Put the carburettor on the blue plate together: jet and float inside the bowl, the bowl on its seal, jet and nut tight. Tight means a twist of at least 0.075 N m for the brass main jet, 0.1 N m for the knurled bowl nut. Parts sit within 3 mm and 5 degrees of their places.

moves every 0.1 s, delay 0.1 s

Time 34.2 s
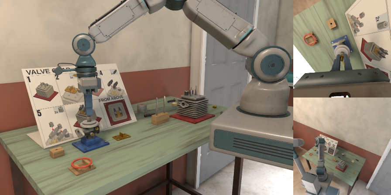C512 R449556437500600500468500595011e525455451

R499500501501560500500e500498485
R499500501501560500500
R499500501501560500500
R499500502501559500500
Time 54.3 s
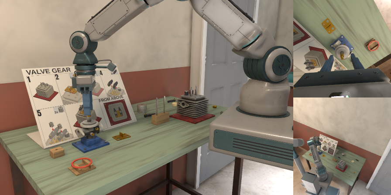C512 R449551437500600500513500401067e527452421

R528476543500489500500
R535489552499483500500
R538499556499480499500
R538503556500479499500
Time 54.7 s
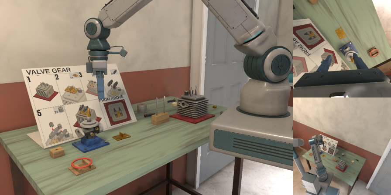C512 R459543453499600500527500404070e534444429

R539505555500479500500
R538505555500479500500
R538505556500479500500
R538505556500479500500
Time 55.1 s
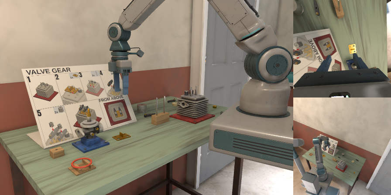C512 R475544476500600500555500416070e540439441

R538505556500480500500
R538505556500480500500
R538505556500479500500
R538505556500479500500
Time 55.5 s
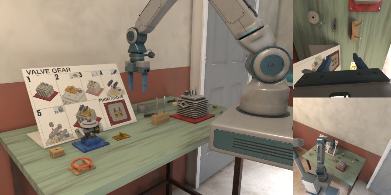C512 R493547503500600500579500439070e547437458

R538505556500480500500
R538505556500480500500
R538505556500479500500
R538506556500479500500
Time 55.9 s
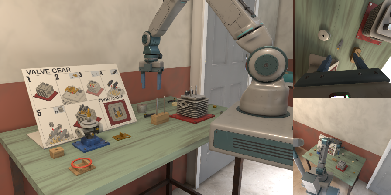C512 R506549523500600500592500461070e551438468

R537506556500479500500
R538506556500479500500e519513539
R538507556500479500500
R538510556500481501500
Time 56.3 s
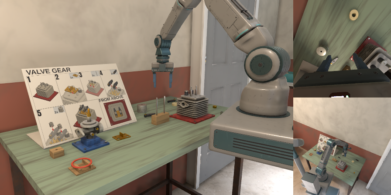C512 R522551547500600500600500491070e557443484

R535518553500487501500
R533528549500493500500
R526539538
R518545527
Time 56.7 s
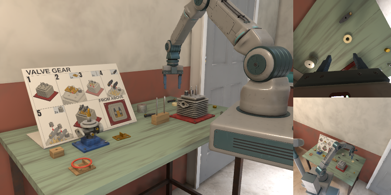C512 R537558569500600499599500511070e564453500

R509539514
R503527505
R500513500
hold
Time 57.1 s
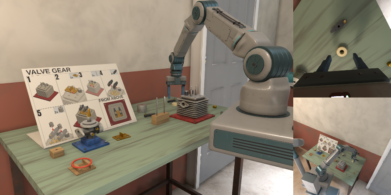C512 R542574577500600499599500511070e564464510

hold
R500500500
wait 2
R501510502500500500492
R501520503
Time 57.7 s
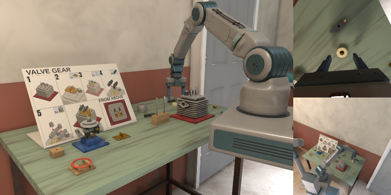C512 R542575577500600500599500511070e564465510

R501522502
R500516501
R500508500
R500503500
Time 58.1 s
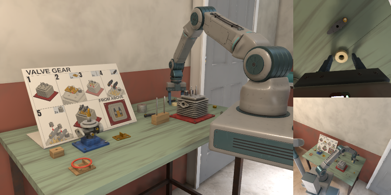C512 R543583578500600500599500511062e563470513

hold
R500500499
R500500499500500500475
hold
R500500500
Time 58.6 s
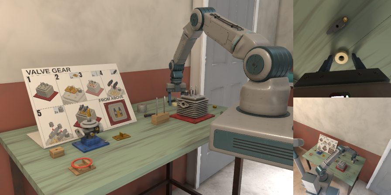C512 R543584577500600500599500511047e563470513

R500500500500500500494
hold
R500500500
R500498500
R498489498
R495478493
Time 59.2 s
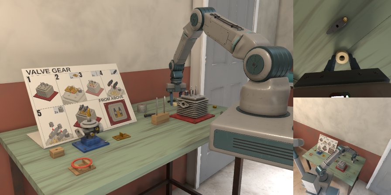C512 R543583577500600500599500511040e563469512

R485471479500497500500
R476470464500493500500
R467473451500486500500
R463478446500480500500
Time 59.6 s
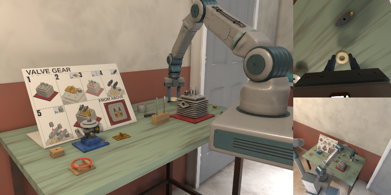C512 R537573569500600500599500516040e561460505

R462483444499477500500
R463485444499477500500
R463486444500477500500
R462486444500477500500
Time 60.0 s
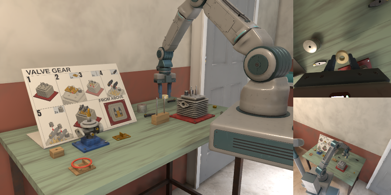C512 R520564543500600500587500548040e556446488

R462486444499476500500
R462486444499476500500
R463487444499477500500
R462487444500477500500
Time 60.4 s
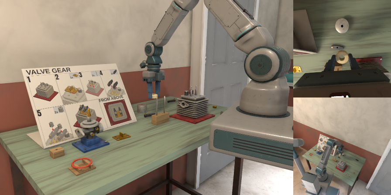C512 R506559523500600500569500572040e554442480

R462486444500477500500
R462486444500477500500
R462486445499477500500
R462487444499477500500
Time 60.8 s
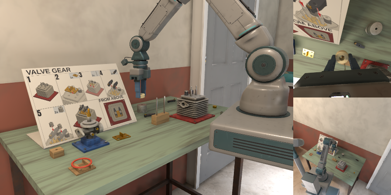C512 R488553496500600500538500593040e549439467

R462487444500477500500
R462487443500477501500
R462486444499476501500
R462487445499478500500
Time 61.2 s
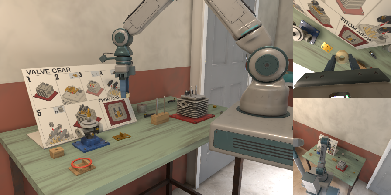C512 R474548475500600500509500600040e545439461

R462488445500483500500
R462491444500489500500
R464497446
R468505452
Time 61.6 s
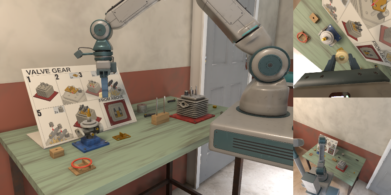C512 R459543452501600500484500599040e536444454

R478513468500500501500
R489516484
R497511496
R500504499
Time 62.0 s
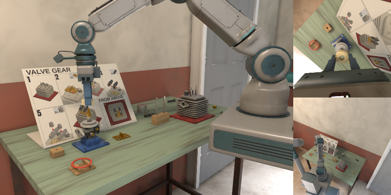C512 R449548437500600500483500598040e527451447

hold
hold
hold
R500508500
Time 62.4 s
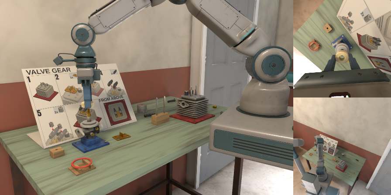C512 R449548437500600500483500598040e527451447

R501515500
R501521500
R501520500
R500518500
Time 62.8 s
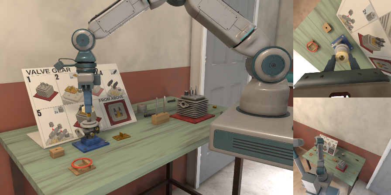C512 R449554437500600500483500598040e526453447

R500516500
R500513500
R500509500
hold
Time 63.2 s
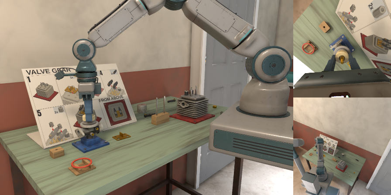C512 R449561437500600500483500598040e523456447

R501502501
hold
hold
R500501500500500500514
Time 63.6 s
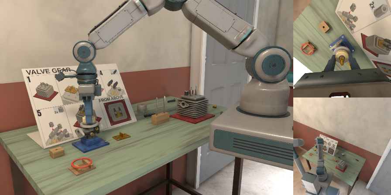C512 R449562437500600500483500598040e523457447

hold
hold
hold
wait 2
R500489500500500500528
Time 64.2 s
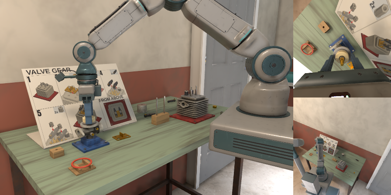C512 R449562437500600500483500598054e523457447

R500476500500499500500
R499459498500493500500
R496453493500487500500
R488469475500483500500
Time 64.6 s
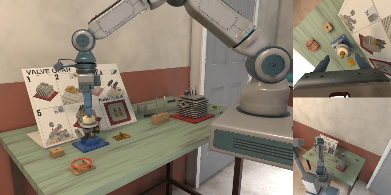C512 R448547436500600500474500596082e527451447

R483494455500482499500
R491514441500481499500
R504523440500481500500
R516527443499481501500
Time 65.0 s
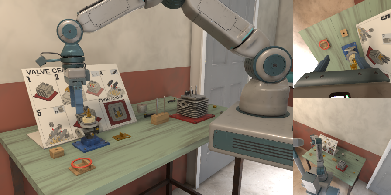C512 R446550415501600500449500586082e522456438

R518532448499482500500
R516540459500486500500e490514485
R512544472500491500500
R507538486
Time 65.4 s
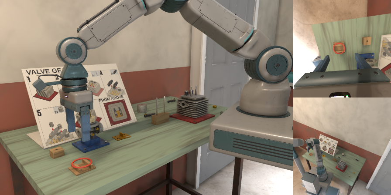C512 R451563398500600500433500574082e520460433

R502527495
R500513499
hold
hold
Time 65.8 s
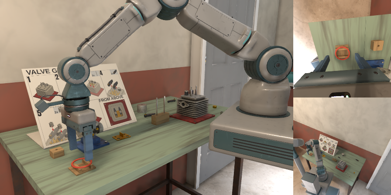C512 R452573396501600500432500573082e516465430

hold
R500500500500499500500
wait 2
R501499500
hold
